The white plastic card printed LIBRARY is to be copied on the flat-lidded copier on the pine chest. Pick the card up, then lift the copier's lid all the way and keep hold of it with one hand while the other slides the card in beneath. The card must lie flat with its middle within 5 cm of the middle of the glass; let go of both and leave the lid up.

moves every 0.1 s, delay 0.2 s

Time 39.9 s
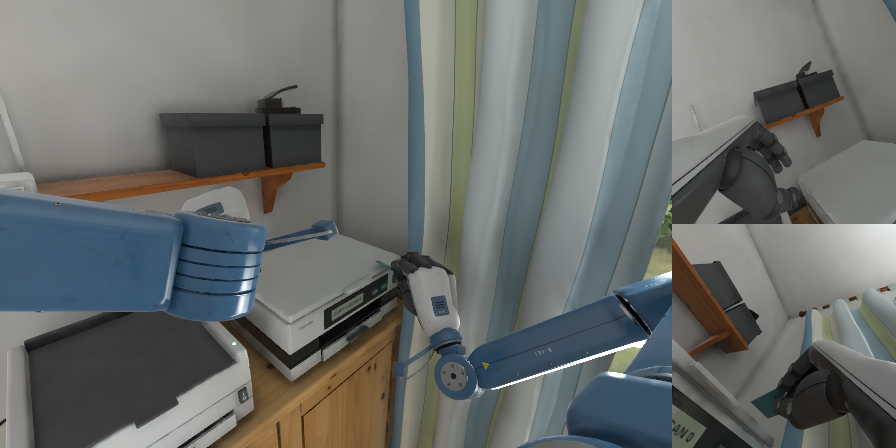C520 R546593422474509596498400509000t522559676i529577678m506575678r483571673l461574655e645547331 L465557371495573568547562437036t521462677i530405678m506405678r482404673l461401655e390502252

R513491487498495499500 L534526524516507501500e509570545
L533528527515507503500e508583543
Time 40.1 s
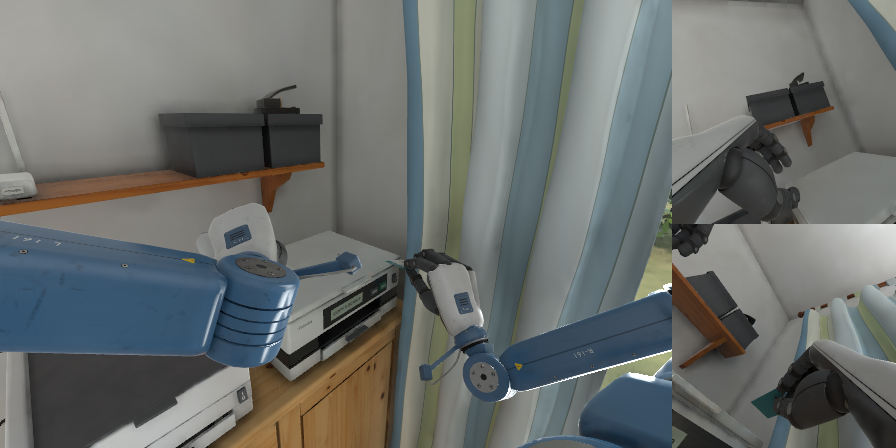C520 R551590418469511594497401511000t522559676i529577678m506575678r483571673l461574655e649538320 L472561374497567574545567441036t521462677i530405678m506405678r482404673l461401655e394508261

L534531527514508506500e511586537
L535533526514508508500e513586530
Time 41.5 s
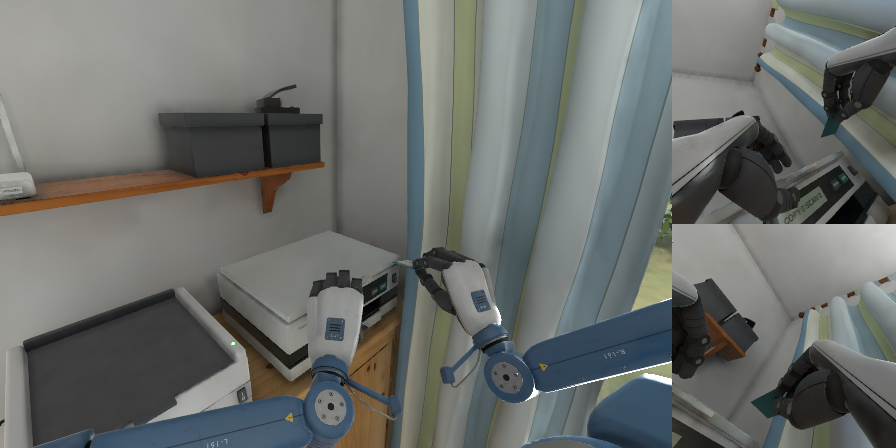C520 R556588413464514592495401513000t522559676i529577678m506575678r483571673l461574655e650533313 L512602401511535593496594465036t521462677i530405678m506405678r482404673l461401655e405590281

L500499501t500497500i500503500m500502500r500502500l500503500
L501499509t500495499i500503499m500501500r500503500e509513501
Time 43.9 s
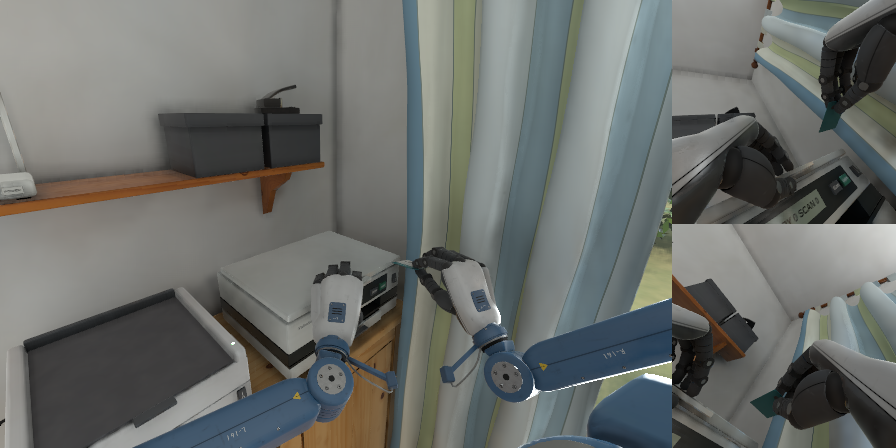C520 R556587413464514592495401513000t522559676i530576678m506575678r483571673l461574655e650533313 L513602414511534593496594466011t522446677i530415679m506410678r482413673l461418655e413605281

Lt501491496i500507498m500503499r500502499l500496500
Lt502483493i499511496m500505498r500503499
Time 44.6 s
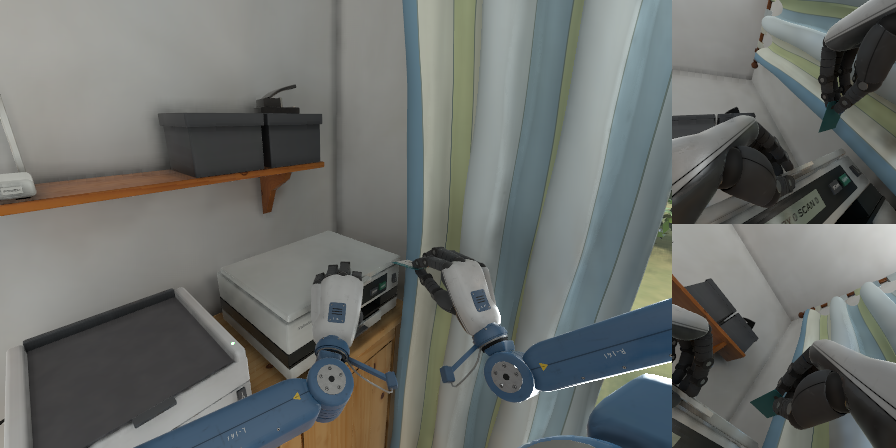C520 R556587413464514592495401513000t522559676i530576678m506575678r483571673l461574655e650533313 L513602414511534593496594466007t522443676i530417678m506412677r482414672l461417655e413605280

L498466498495500495500e502490505
L497455499493500493500e500478508
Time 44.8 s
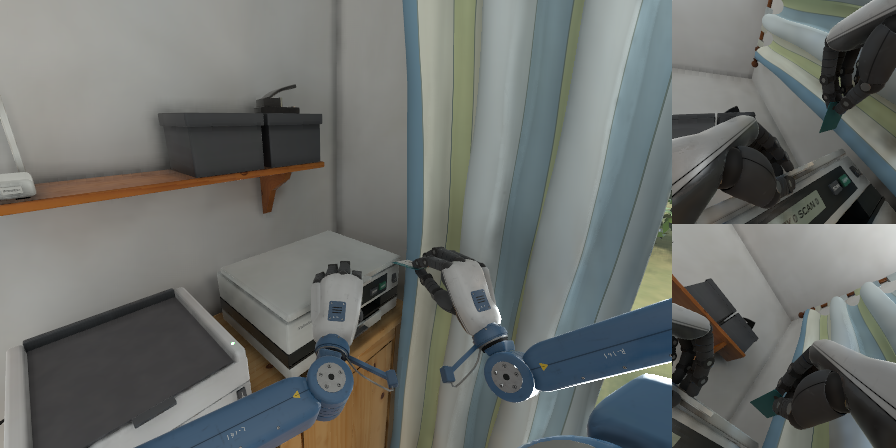C520 R556587413464514592495401513000t522559676i530576678m506575678r483571673l461574655e650533313 L513601414511535593497594465007t521444676i530418678m506413677r482414672l461417655e413606280

L495449501492500492500e499470510
L492447503492500492500e500467511
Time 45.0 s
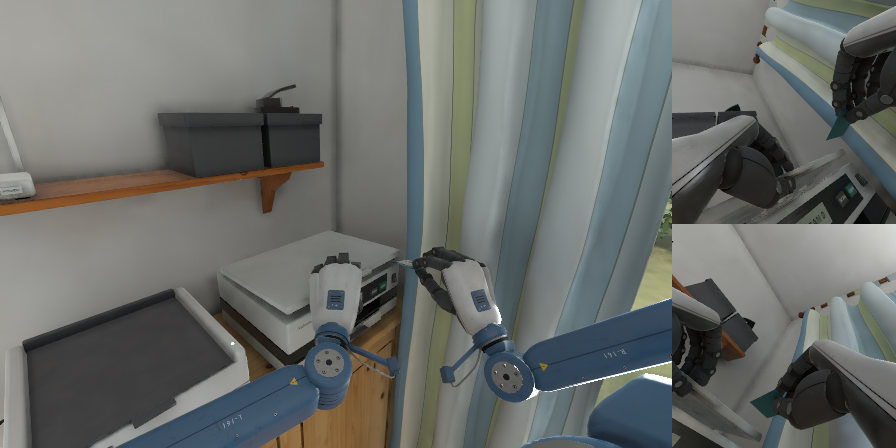C520 R556587413464514592495401513000t522559676i530576678m506575678r483571673l461574655e650533313 L513596414512537592499593463007t522444676i530418678m506413677r482415672l461417655e412605280

L490448506492500493500e500466510
L488449508492500493500e502465510
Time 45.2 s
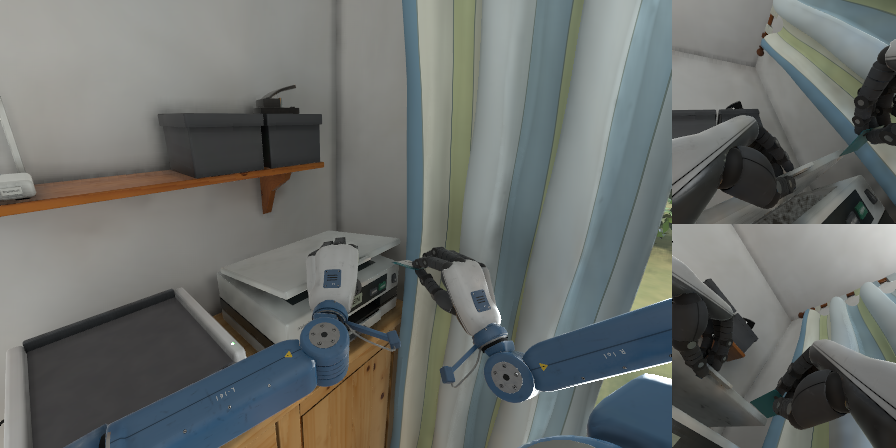C520 R555587413464514592495401513000t522559676i530576678m506575678r483571673l461574655e650533313 L511585415515543589506590456006t522444676i530418678m506414677r482416672l461417655e411599282

L486450510493500492500e502464509
L485452511493500492500t501478492m500501500r500501500e502463508
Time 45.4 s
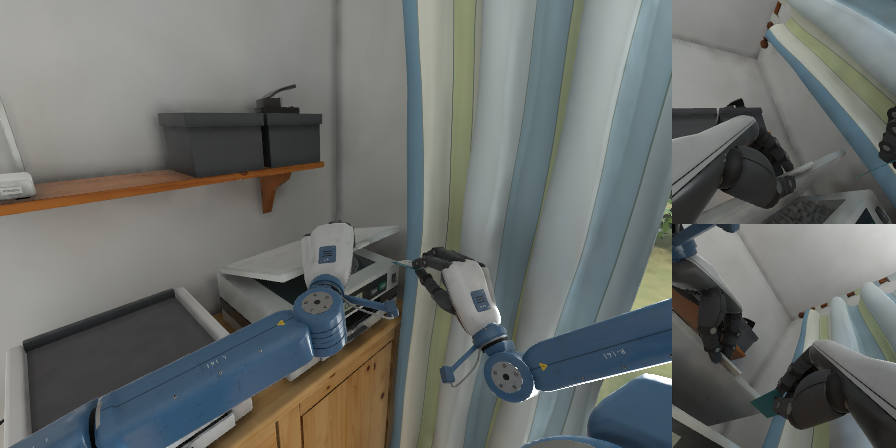C520 R555587413464514592495401513000t522559676i530576678m506575678r483571673l461574655e650533313 L510577417517546587510587452006t522444676i530418678m506414677r482416672l461417655e411593284

L484455513493500493500e500452507
L483458514493500493500e496435504
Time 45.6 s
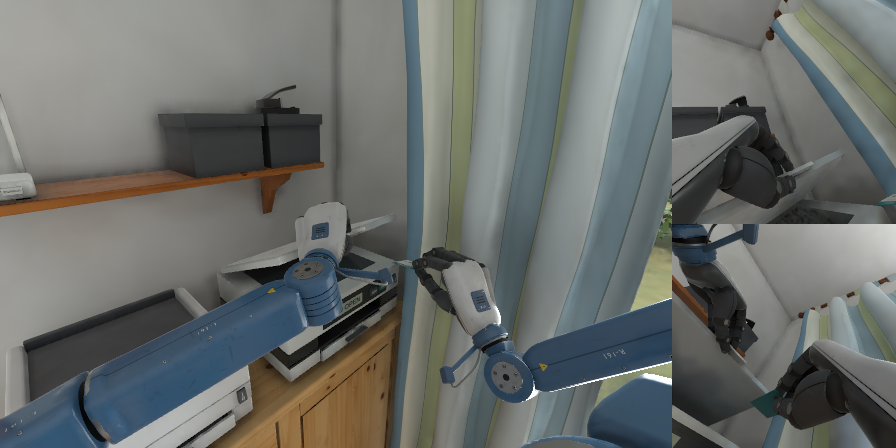C520 R555587413464514592495401513000t522559676i530576678m506575678r483571673l461574655e650533313 L507566420521551584516583446006t522444676i530418678m506415677r482416672l461417655e410585285

L482460515493500493500e496428500
L481462516493499494500e502428498
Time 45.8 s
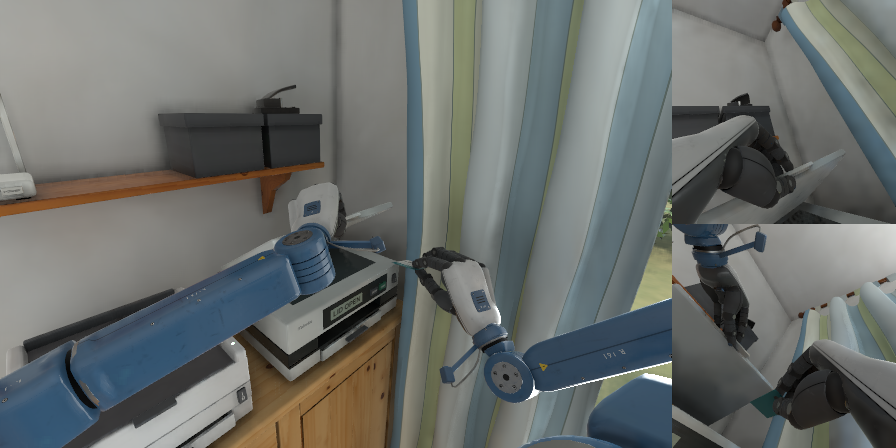C520 R556587413464514592495401513000t522559676i530576678m506575678r483571673l461574655e650533313 L504557423524554581521578441006t522443676i529417678m506415677r482417672l461417655e409576286

L481465516494499494500t500480492i500513495r500501500e506434496
L483470515495500495500e508441494
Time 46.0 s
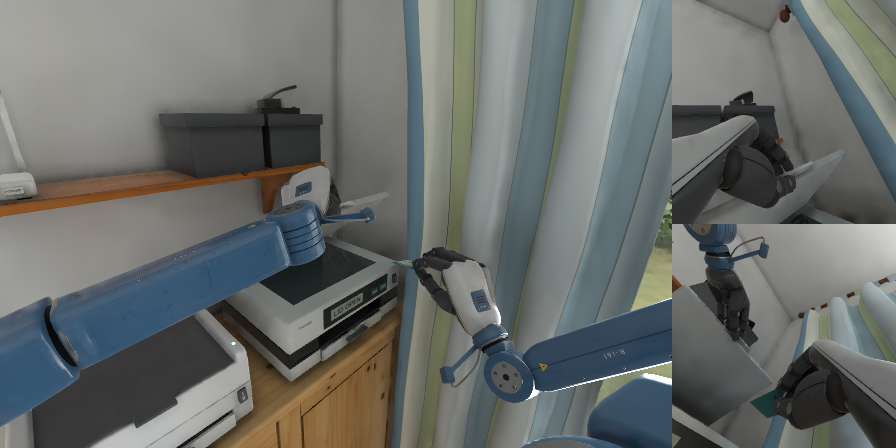C520 R556587413464514592495401513000t522559676i530576678m506575678r483571673l461574655e650533313 L501550426527557578525574437006t523443676i529417678m506415677r482417672l461417655e408562286

L485475513496500496500m500503499l500501500e511449494
L488481509497500498500e512465497
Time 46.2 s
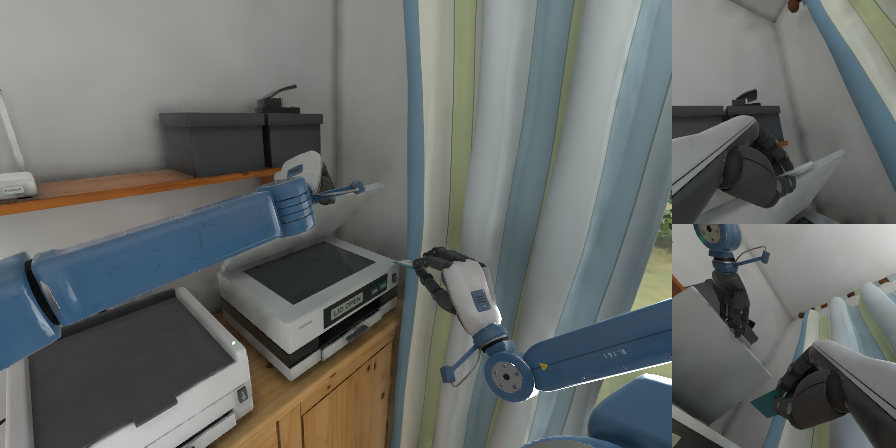C520 R556587413464514592495401513000t522559676i530576678m506575678r483571673l461574655e650533313 L498545429529558576528571435006t523443676i530417678m506415677r482417672l461417655e408548285

L491485507498500499500e512480500
L492487506498500499500
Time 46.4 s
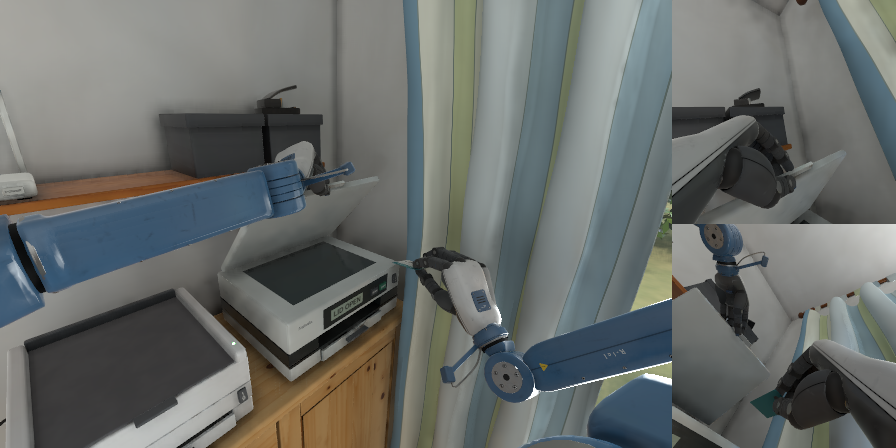C520 R556587413464514592495401513000t522559676i530576678m506575678r483571673l461574655e650533313 L494539433532560573531567432005t523444676i530417678m506416677r482418672l461417655e409537283

L493489504499500499500
Rm500493496
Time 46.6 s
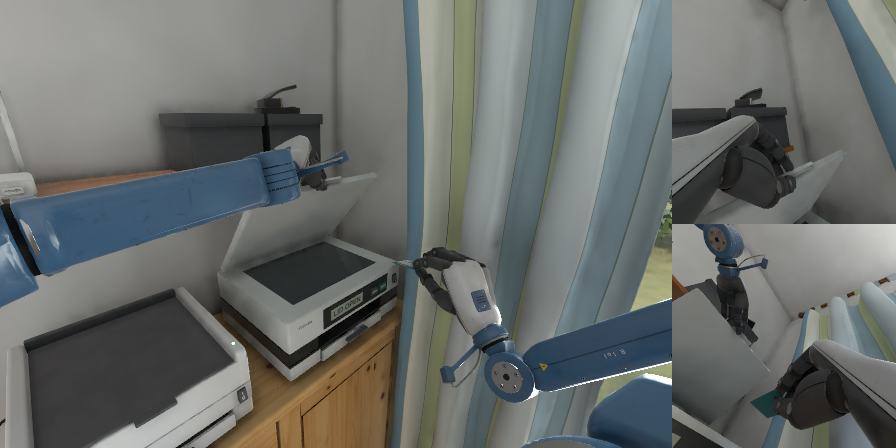C520 R556587413464514592495401513000t522559676i530576678m506575678r483571673l461574655e650533313 L492537435532561572532565431005t523444676i530417678m506417676r482418672l461417655e410532282

hold
hold
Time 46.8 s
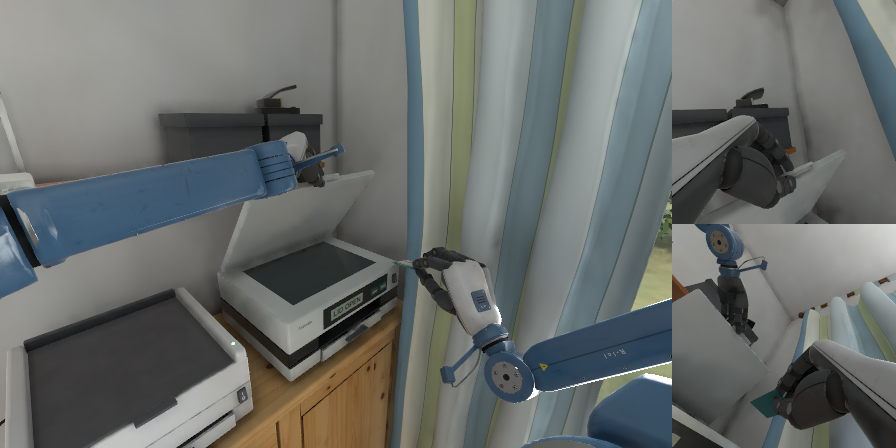C520 R556587413464514592495401513000t522559676i530576678m506575678r483571673l461574655e650533313 L491536436533562571532563430005t523444676i530417678m506417676r482418672l461417655e411531282

R486498505498497499500
R470497513496494498500 L500497498t499479493r500501500
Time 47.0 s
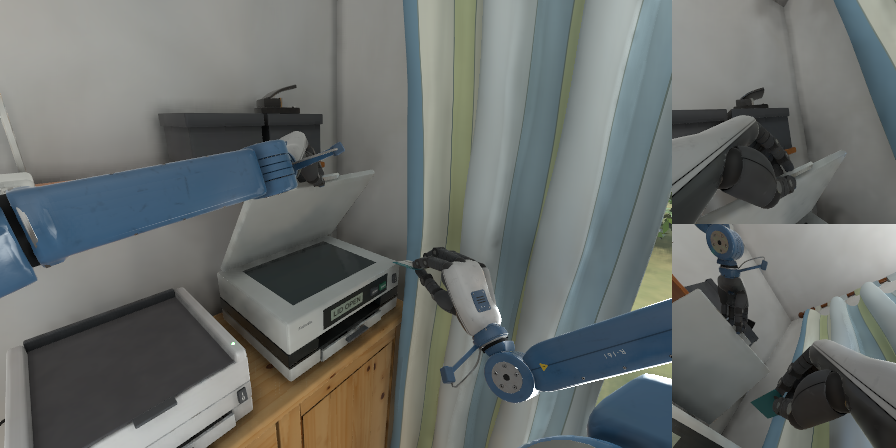C520 R556587413464514592495401513000t522559676i530576678m505575677r483571673l461574655e650533313 L491536436533562571532563430005t523444676i530417678m506417676r482418672l461417655e411531282

R459496519495492497500
R455496520495491497500
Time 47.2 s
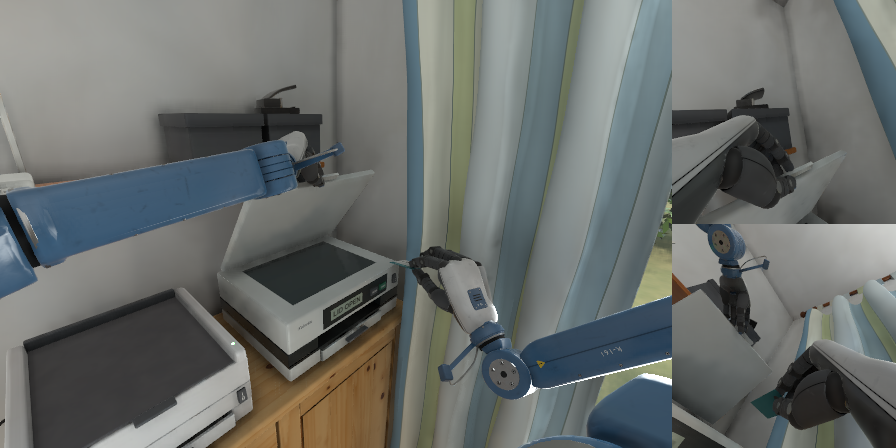C520 R552588415462516591494401515000t522559676i530576678m505575677r483571673l461574655e650533314 L490536436533562571532564430005t523444676i530417678m506417676r482418672l461417655e410531282

R454496521494491497500
R454496521494491497500
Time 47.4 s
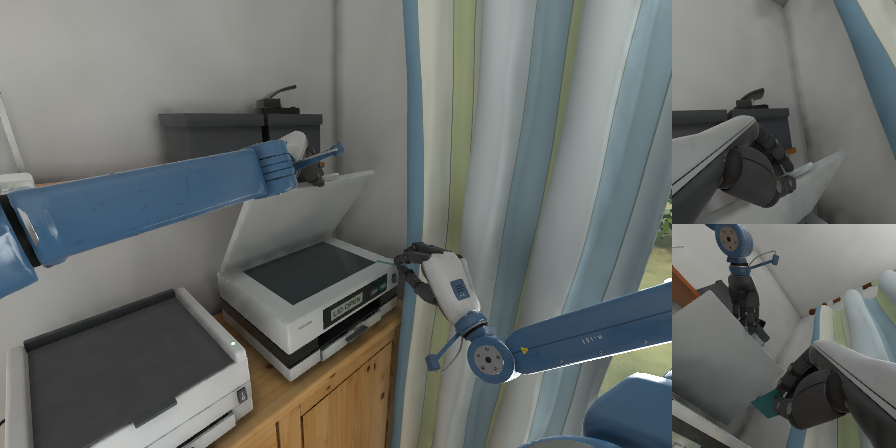C520 R543587420457520588491402518000t522559676i530576678m505575677r483571673l461574655e649535318 L491535436533562571532564430005t522444677i530418678m506417676r482419672l461417655e411531282

R454496520494492497500
R453497519495493496500
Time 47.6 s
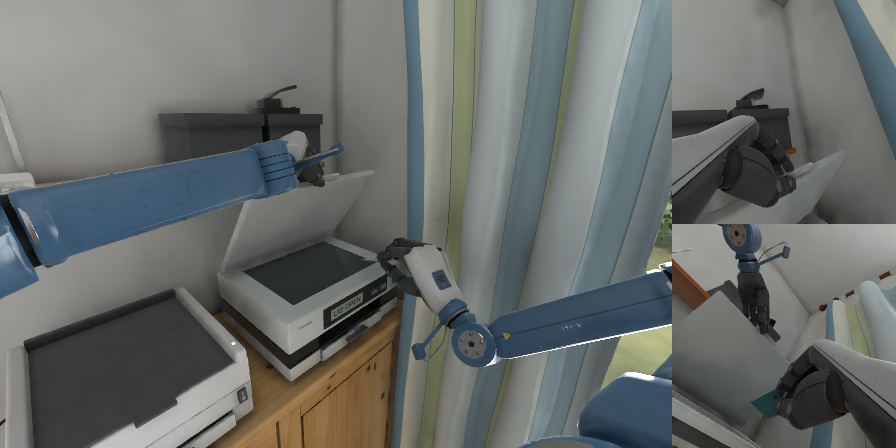C520 R533587424452525584487403522000t522559676i530576678m505575677r483571673l461574655e647537322 L491535436533562571532564430005t522444677i530418678m506417676r482419672l461417655e411531282

R452499519494494496500
R451500518494495496500
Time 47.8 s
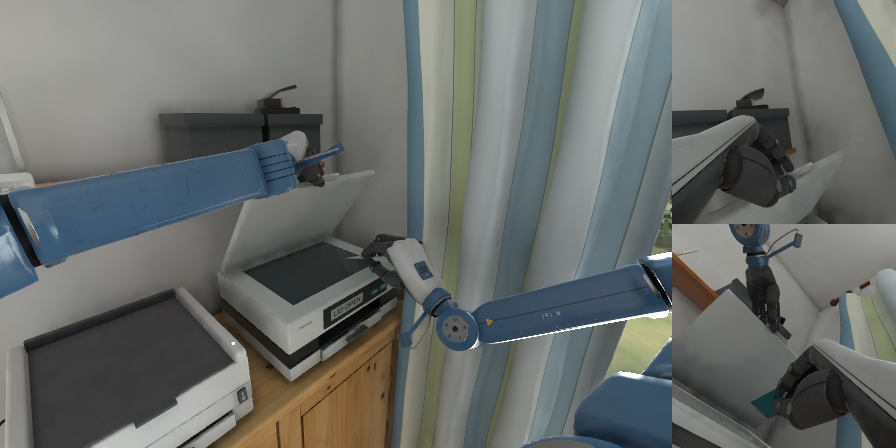C520 R523588429448530580484405525000t522559676i530576678m505575677r483571673l461574655e645540327 L491535436533562572532564430005t522444677i530418678m506417676r482419672l461417655e411531282

R451500517494496496500
R453501516495497496500
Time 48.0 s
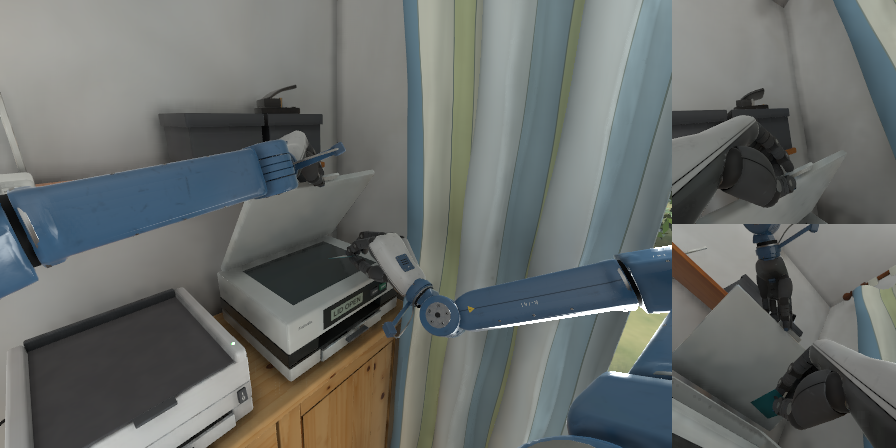C520 R513588433446535576480406529000t522559676i530576678m505575677r483571673l461574655e643543333 L491535436533562572532564430005t522444677i530418678m506417676r482419672l461417655e411531282

R462504515496498497500
R473508514498499498500
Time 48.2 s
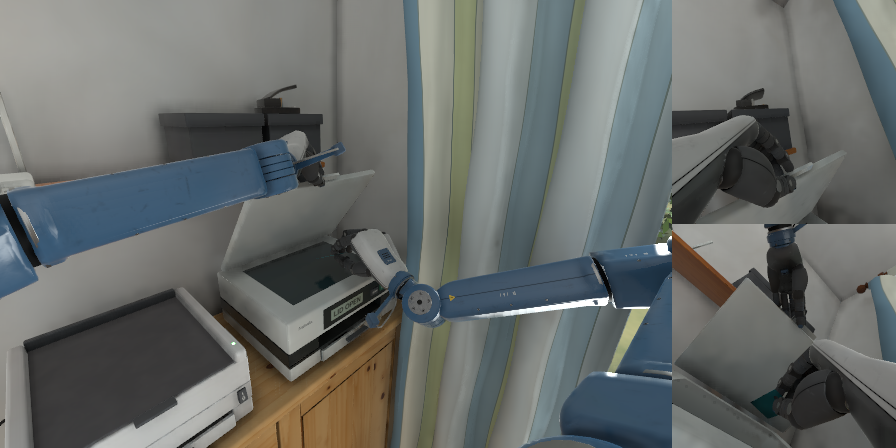C520 R503589437445540573476408532000t522559676i530576678m505575677r483571673l461574655e639548339 L491535436533562571532564430005t522444677i530418678m506417676r482419672l461417655e411531282

R483509511 Lt498478492i499512496m500500499r500501500
R489509510
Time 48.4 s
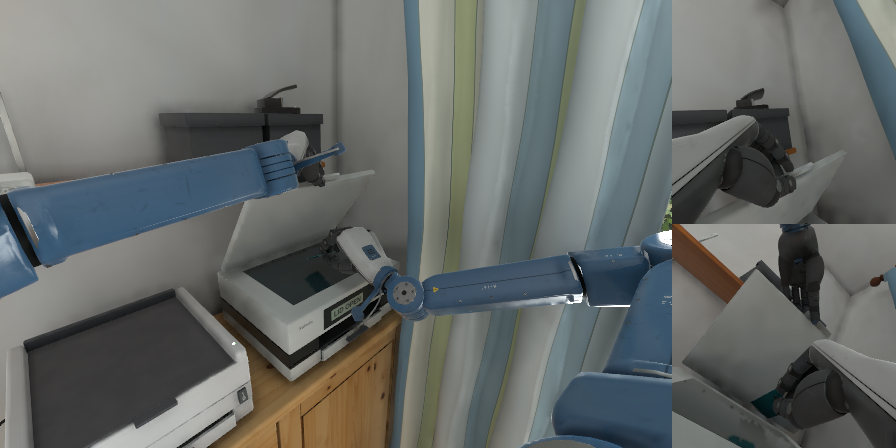C520 R496591440445544571473410535000t522559676i530576678m505575677r483571673l461574655e636552345 L491535435533562571532564430005t522444677i530418678m506417676r482419672l461417655e411531282

R492508509
R493508508
